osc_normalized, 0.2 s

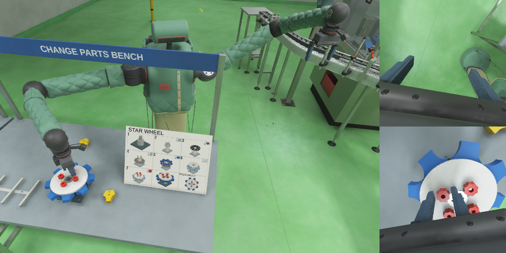R 678 -512 113, 0 0 -100, 90 44 0, 33. L 418 738 514, 0 0 -100, 0 -100 0, 110. Base. Camera 1390 -73 970, -74 12 -66, 14 99 3

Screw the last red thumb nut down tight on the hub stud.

[-0.005, 0.003, 0.000, 0.000, 0.000, 0.597, 0.40, 0.000, 0.000, 0.000, 0.000, 0.000, 0.000, -1.00, 0.000, 0.000, 0.000]
